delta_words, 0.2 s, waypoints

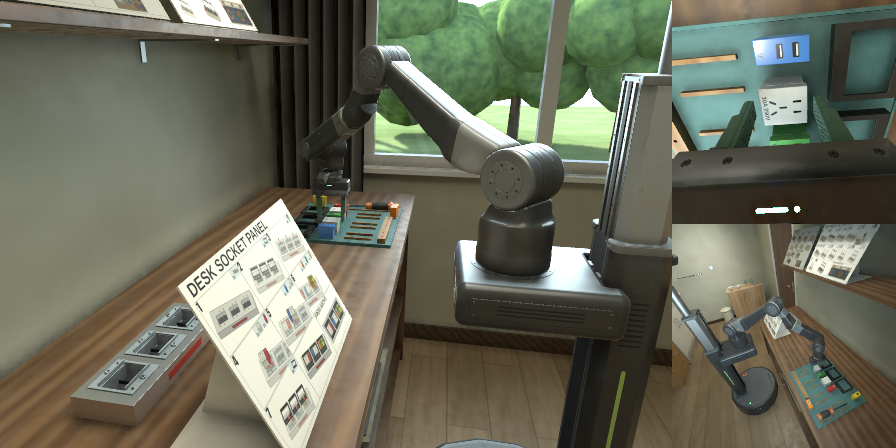R -15 481 1503, 0 100 0, -98 0 21, 62. Base. Camera 541, 0 32 95, 100 0 0

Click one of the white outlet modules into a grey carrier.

R left 1 down 4 B500500500
